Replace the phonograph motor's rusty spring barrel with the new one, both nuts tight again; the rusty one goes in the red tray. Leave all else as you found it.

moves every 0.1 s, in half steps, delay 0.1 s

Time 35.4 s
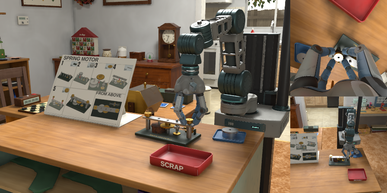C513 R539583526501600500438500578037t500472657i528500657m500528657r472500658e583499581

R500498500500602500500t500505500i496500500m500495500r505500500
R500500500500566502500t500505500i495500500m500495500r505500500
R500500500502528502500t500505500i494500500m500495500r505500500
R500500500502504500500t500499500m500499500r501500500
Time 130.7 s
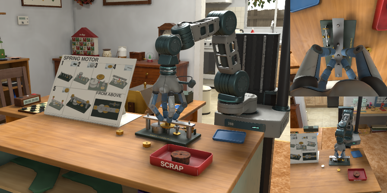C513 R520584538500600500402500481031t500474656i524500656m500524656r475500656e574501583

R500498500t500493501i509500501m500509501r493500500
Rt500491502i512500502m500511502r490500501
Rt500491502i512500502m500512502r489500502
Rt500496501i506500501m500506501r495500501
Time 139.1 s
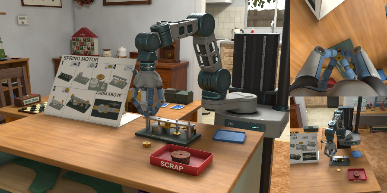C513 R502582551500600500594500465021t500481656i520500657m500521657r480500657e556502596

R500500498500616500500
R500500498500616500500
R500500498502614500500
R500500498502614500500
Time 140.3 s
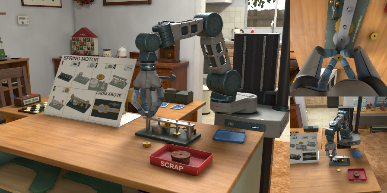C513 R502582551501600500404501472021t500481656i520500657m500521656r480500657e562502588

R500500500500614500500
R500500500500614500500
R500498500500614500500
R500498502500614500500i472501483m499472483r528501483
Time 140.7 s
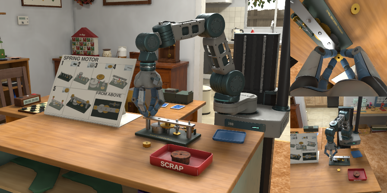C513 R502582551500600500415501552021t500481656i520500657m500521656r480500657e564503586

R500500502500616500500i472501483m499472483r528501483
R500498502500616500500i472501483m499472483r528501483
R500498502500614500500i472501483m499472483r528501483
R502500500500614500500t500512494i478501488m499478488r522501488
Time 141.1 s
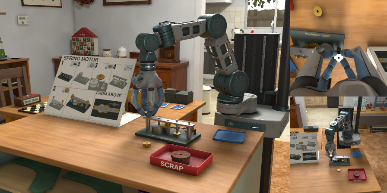C513 R502582551500600500482500598021t500481656i520500657m500521656r480500657e565504584

R502500500500616500500t500504499i492500497m500492497r508500497
R502500500500608500500t500499500i501500500m500501500r499500500
R502500500500568500500t500497500i503500500m500503500r497500500
Rt500495499i505500499m500505499r495500499
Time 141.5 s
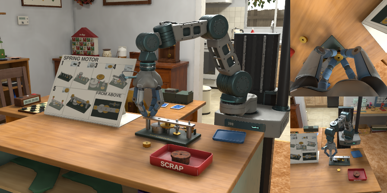C513 R502582551500600499559501580024t500479657i521500658m500522657r478500657e566504582

Rt500494500i506500499m500506500r494500500
R500500500500500500500i505500500m500503501r496500501
Rm500502501r498500501
hold
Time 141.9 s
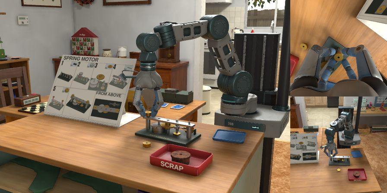C513 R502582551500600500568500573035t500473657i527500657m500527657r473500657e567505582

R500500500500474500500
R500500500502430500500
R500498500502398500500
R500498500500388500500
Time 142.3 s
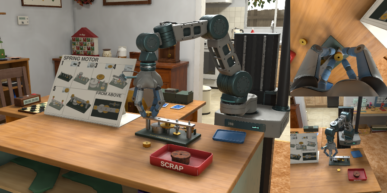C513 R502582551500600500550500587036t500473657i528500657m500528657r472500658e566504582

R500500500500386500500
R500500500500384500500
R500500498500384500500
R500500500500386498500
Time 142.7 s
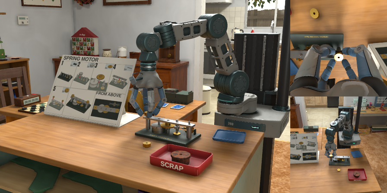C513 R502582551500600500470500595036t500472657i528500657m500528657r472500658e565503584

R500500502500386498500
R500500500500386500500
R500500500500386500500
R500500500500386500500
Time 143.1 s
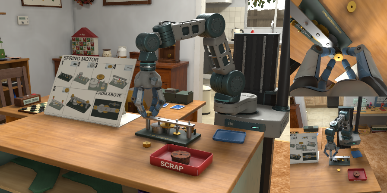C513 R502582551500600500409500542036t500472657i528500657m500528657r472500658e564503586

R500500500500386500500
R500500500500386500500
R500500500500386500500
R500500500500386498500
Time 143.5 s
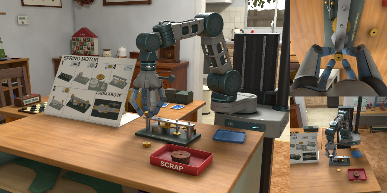C513 R502582551500600500408500461036t500472657i528500657m500528657r472500658e562502588

R500500500500386500500
R500500500500386500500
R500500500500386500500
R500500500500386500500
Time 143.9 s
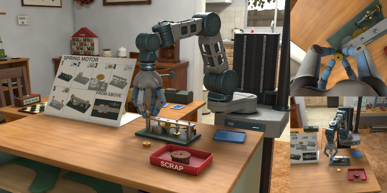C513 R502582551500600500467500406036t500472657i528500657m500528657r472500658e560502591

R500500500500386500500
R500500500500384500500
R500500500500384500500
R500500500500386500500
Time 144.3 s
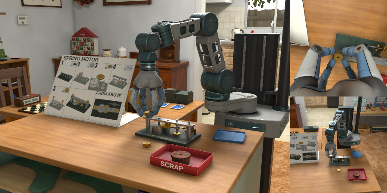C513 R502582551500600500548500412036t500472657i528500657m500528657r472500658e558502594

R500500500500386500500
R500500500500386500500
R500498500500388502500t500504500i496500500m500496500r505500500
R500498500500390502500
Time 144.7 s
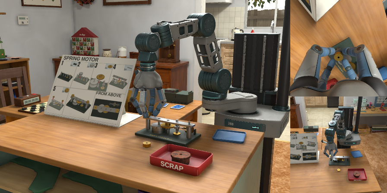C513 R502582551500600500597500477036t500472657i528500657m500528657r472500658e556503596

R500500502500412500500t500504500i496500500m500495500r505500500
R500500500500452500500t500504500i496500500m500495500r505500500
R500500500500510500500t500504500i496500500m500495500r505500500
R500500500500568500500t500504500i496500500m500498500r506500500
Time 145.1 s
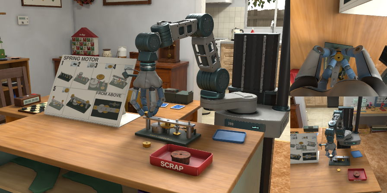C513 R502582551500600500593500537027t500477657i524500657m500523657r478500658e555503598

R500500500500602500500t500501499i498500499m500497498r504500498
R500502500500614500500t500505497i491500496m500490495r511500495
R502502500500616500500t500510495i484500492m500483492r517500491
R500500500500616500500t500511495i483500491m500482491r519500490
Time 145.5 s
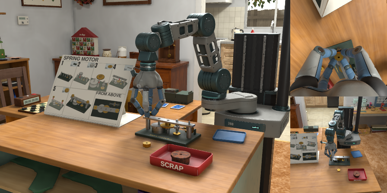C513 R502582551500600500597500475024t500479657i522500657m500522657r479500658e556502596

R500500500500614500500
R500500500500614500500
R500498500500614500500i484500492
R500498500500614500500
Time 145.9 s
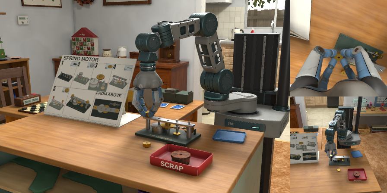C513 R502583551500600500547500411021t500480656i521500657m500520657r480500657e558502594

R502500500500614500500
R502500500500616500500
R500498500500616500500
R500498498500614500500
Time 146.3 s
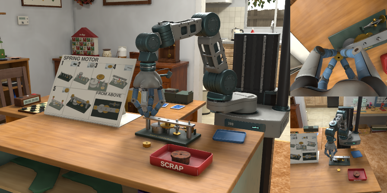C513 R502583551500600500466500406021t500480656i521500657m500520657r480500657e560502591

R500500498500614500500
R500500500498614500500
R500498500498614500500
R500498498500614500500
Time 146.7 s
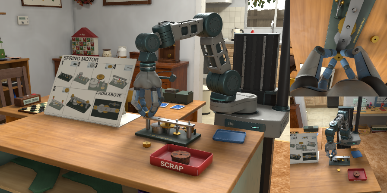C513 R502583551500600500407500462021t500480656i521500657m500520657r480500657e562502588

R500500498500614500500
R500500498500614500500
R500498500500614500500
R500498500500616500500
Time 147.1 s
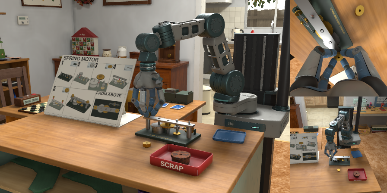C513 R502583551500600500410500543021t500480656i521500657m500520657r480500657e563503586

R500500500500616502500
R500500500500614502500
R500498500500614500500
R500498500500614500500
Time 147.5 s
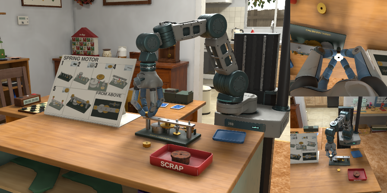C513 R502583551500600500471500596021t500480656i521500657m500520657r480500657e565504584

R500500500500614500500t500505498i492500497m500492497r509500496
R500498500500616500500t500499500i499500500m500499500r501500500
R500498500500590500500t500498500i502500500m500502500r498500500
R500500500500546500500t500496500i504500500m500504500r496500500
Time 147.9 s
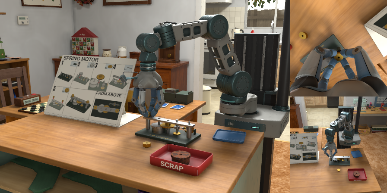C513 R502583551500600500552500585023t500479657i521500657m500521657r480500658e566504582

Rt500495500i505500499m500505499r493500499
Rt500495500i506500500m500505500
Ri503500500
R500500500500492500500
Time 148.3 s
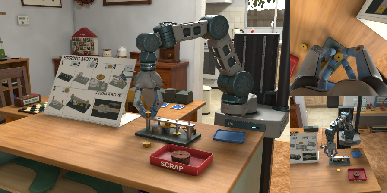C513 R502583551500600500568500573033t500474657i527500657m500526657r473500657e566505581

R500500500500454500500
R500500500500412500500
R500500500500390500500
R500500500500384500500
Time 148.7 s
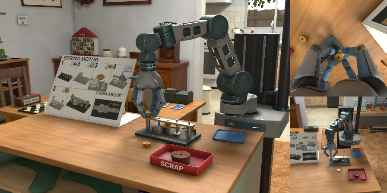C513 R502583551500600500542500591036t500472657i528500657m500528657r472500657e566504582

R500500500500384500500
R500500500500386500500
R500500500500386500500
R500500500500386500500
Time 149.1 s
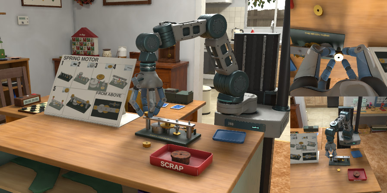C513 R502583551500600500460500592036t500472657i528500657m500528657r472500657e565504584

R500498500500386500500
R500498500500386500500
R500500500500386500500
R500502500500386500500
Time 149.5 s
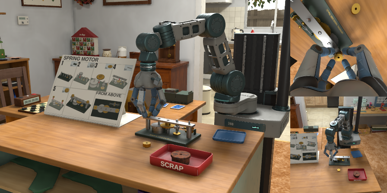C513 R502582551500600500405500532036t500472657i528500657m500528657r472500657e564503586

R500500500500386500500
R500498500500386500500
R500500502500386498500
R500500502500386498500
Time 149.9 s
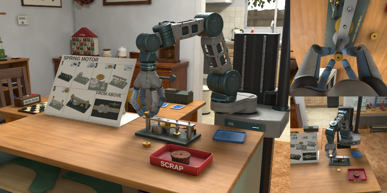C513 R502582551500600500412500452036t500472657i528500657m500528657r472500657e562502589

R500500500500384500500
R500500498500384500500
R500500500500386500500
R500500500500386500500
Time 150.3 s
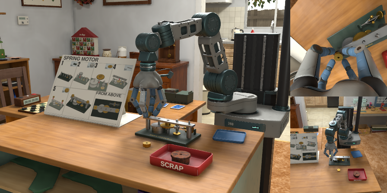C513 R502582551500600500478500403036t500472657i528500657m500528657r472500657e560502591

R500500500500386500500
R500500500500386500500
R500500500500386500500
R500500500500386502500
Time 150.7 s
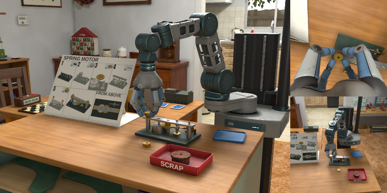C513 R502583551500600500557500418036t500472657i528500657m500528657r472500657e558502594

R500500500500386502500
R500500500500386500500t500503500i496500500m500496500r504500500
R500498500500388500500
R500498500500396500500t500503500m500496500r504500500
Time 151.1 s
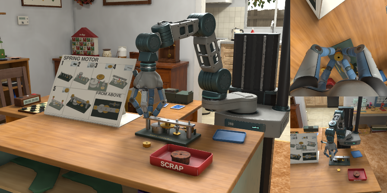C513 R502583551500600500599500487035t500473657i527500657m500527657r472500657e556502596

R500500500500432500500t500503500i496500500m500496500r504500500
R500500500500480500500t500503500i496500500m500496500r504500500
R500500500500540500500t500503500m500496500r504500500
R500500500500588500500t500503500i496500500m500498500r504500500
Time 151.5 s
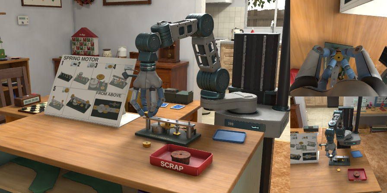C513 R502583551500600500594500535026t500477657i522500657m500522657r477500657e555503598

R500500500500610500500t500503501i499500500m500501500r499500500
R500500500500614500500t500501499i496500498m500495498r504500498
R500502500500616500500t500505497i489500495m500488495r511500495
R500502498500616500500t500509495i483500492m500481491r518500491
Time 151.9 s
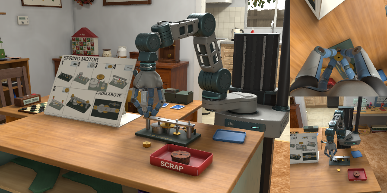C513 R502582551500600500594500466024t500479658i521500657m500522658r478500658e557502596

R500500500500614500500t500510495i483500491m500481491r518500491
R500500500500614500500m500482491
R500500500500616500500m500483491
R500500500500616500500
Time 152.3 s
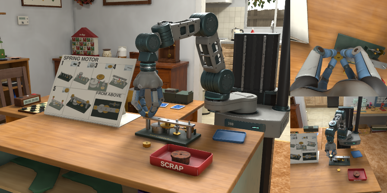C513 R502583551500600500537500407021t500480656i520500657m500520657r480500657e559502593

R500498500500614500500
R500498500500614500500
R500500500500614500500
R500500500500614500500
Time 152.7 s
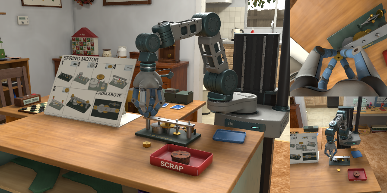C513 R502583551500600500456500410021t500480656i520500657m500520657r480500657e561502591

R500498500500614500500
R500498500500614500500
R500500500500616500500
R500500500500616500500
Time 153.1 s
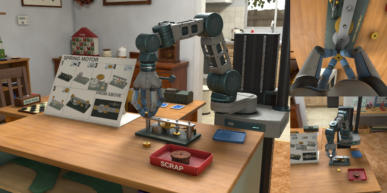C513 R502583551500600500404500472021t500480656i520500657m500520657r480500657e562502588

R500498500500614500500
R500498500500614500500
R500500500500614500500
R500500500500614500500
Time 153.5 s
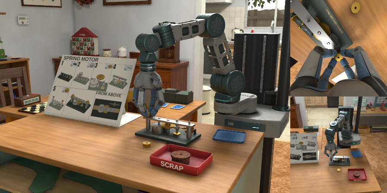C513 R502583551500600500415500553021t500480656i520500657m500520657r480500657e564503585

R500498500500614502500
R500500500500614502500
R500500500500616500500
R500498500500616500500t500507497i488500494m500487494r513500494
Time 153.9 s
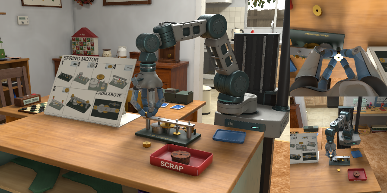C513 R502583551500600500481500598021t500480656i520500657m500520657r480500657e565504583

R500498500500614500500t500502499i496500498m500495498r504500498
R500498500500606502500t500499500i501500500m500501500r499500500
R500500500500568502500t500497500i503500500m500503500r497500500
R500500498500526500500t500495500i504500500m500504500r496500500
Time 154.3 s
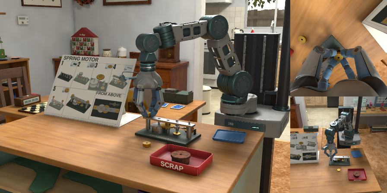C513 R502583551500600500559500581023t500479656i521500657m500521657r479500657e566505581

Rt500496500
R500500500500500500500t500499500
Rt500499500i503500500m500503500r497500500
Rt500498501m500503500
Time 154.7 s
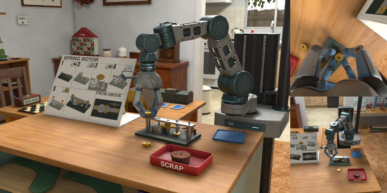C513 R502583551500600500568500573031t500474656i525500657m500525658r475500657e566505581

R500500500500474500500
R500500500500430500500i502500500
R500500500500398500500m500501500r499500500
R500500500500388500500
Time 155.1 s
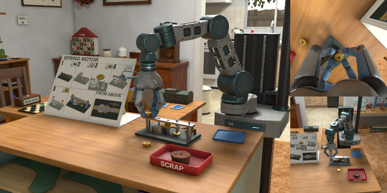C513 R502583551500600500550500587035t500473657i527500657m500527658r473500657e566505582

R500500500500386500500
R500500500500386500500
R500500502500386500500
R500500502500386500500
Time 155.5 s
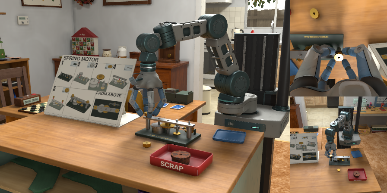C513 R502583551500600500470500595036t500473657i528500657m500528658r472500657e565504583

R500498500500384500500
R500498500500384500500
R500500500500386500500
R500500500500386498500
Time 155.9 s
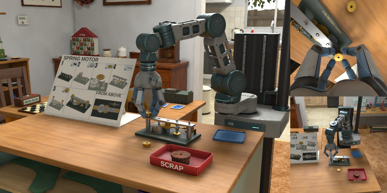C513 R502583551500600500409500542036t500473657i528500657m500528658r472500657e564503586

R500500500500386500500
R500500500500386500500
R500500500500386500500
R500500500500386500500
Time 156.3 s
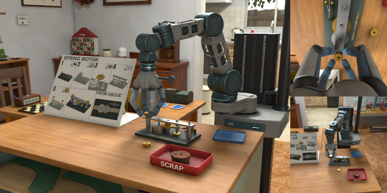C513 R502583551500600500408500461036t500473657i528500657m500528658r472500657e562502588

R500500500500386500500
R500500500500386500500
R500500500500386500500
R500500500500386500500
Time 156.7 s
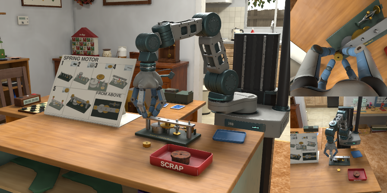C513 R502583551500600500467500406036t500473657i528500657m500528658r472500657e560502591

R500498500500386500500
R500500500500386500500
R500500500500386500500
R500500500500386502500
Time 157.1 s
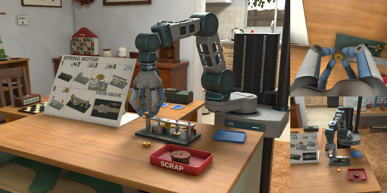C513 R502583551500600500548500412036t500473657i528500657m500528658r472500657e558502593

R500500500500386502500
R500500500500386500500
R500498500500386500500t500505500i496500500m500495500r504500500
R500498500500388500500
